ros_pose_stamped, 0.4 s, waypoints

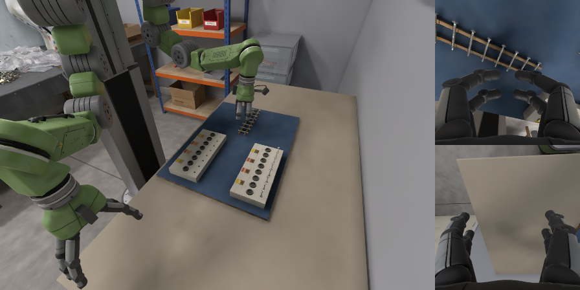R 403 -502 91, 18 0 -98, 0 100 0, 126, tips 18 -74 147, 18 74 147, -18 74 147, -18 -74 147. L 471 117 49, -5 -8 -100, 41 -91 5, 21, tips 18 18 130, 18 -18 131, -18 -18 131, -18 18 131. Base. Camera 708 -557 516, -35 67 -66, 90 44 -3
right_pose: {position: {x: 0.4032, y: -0.5016, z: 0.0912}, orientation: {x: 0.001, y: 0.996, z: -0.001, w: 0.089}}
right_gripper: {position: 0.1261}
right_thumb: {thumb_x: 0.0184, thumb_y: -0.0739, thumb_z: 0.1467}
right_index: {index_x: 0.0184, index_y: 0.0737, index_z: 0.1467}
right_middle: {middle_x: -0.0184, middle_y: 0.0737, middle_z: 0.1467}
right_ring: {ring_x: -0.0184, ring_y: -0.0737, ring_z: 0.1467}
left_pose: {position: {x: 0.4711, y: 0.1168, z: 0.0490}, orientation: {x: 0.977, y: 0.207, z: -0.033, w: 0.033}}
left_gripper: {position: 0.0206}
left_thumb: {thumb_x: 0.0184, thumb_y: 0.0183, thumb_z: 0.1304}
left_index: {index_x: 0.0184, index_y: -0.0183, index_z: 0.1306}
left_middle: {middle_x: -0.0184, middle_y: -0.0177, middle_z: 0.1307}
left_ring: {ring_x: -0.0184, ring_y: 0.0179, ring_z: 0.1307}
base: {forward: 0.0000, left: 0.0000, turn_left: 0.000}

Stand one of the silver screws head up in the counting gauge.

right_pose: {position: {x: 0.4032, y: -0.5014, z: 0.0913}, orientation: {x: 0.001, y: 0.996, z: -0.002, w: 0.088}}
left_pose: {position: {x: 0.5112, y: 0.2321, z: 0.0439}, orientation: {x: 0.999, y: 0.028, z: -0.004, w: 0.035}}
left_gripper: {position: 0.0211}
left_thumb: {thumb_x: 0.0184, thumb_y: 0.0191, thumb_z: 0.1304}
left_index: {index_x: 0.0184, index_y: -0.0185, index_z: 0.1306}
left_middle: {middle_x: -0.0184, middle_y: -0.0174, middle_z: 0.1300}
left_ring: {ring_x: -0.0184, ring_y: 0.0181, ring_z: 0.1308}
base: {forward: -0.0001, left: 0.0001, turn_left: 0.000}
